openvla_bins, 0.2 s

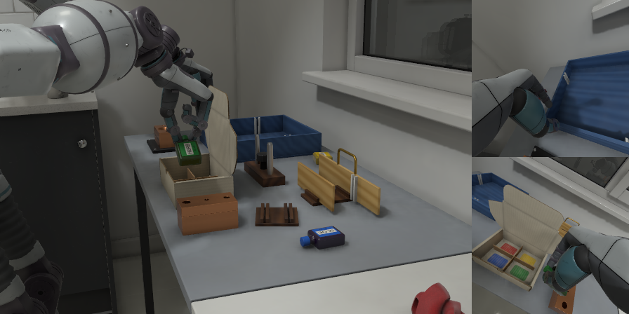R -108 -44 1150, -8 92 38, 94 -5 34, 3, tips 23 41 153, 24 73 154, 9 56 79. L -105 -169 1740, 15 95 28, -57 32 -76, 16, tips 22 -32 153, 23 -84 155, 9 -54 93. Base. Camera 440, -3 -96 -27

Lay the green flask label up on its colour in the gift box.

120 133 165 132 127 134 0 128 128 128 128 128 128 128 128 128 137 123 150 122 101 117 36 128 128 128 128 128 128 128 128 128 128 128 128
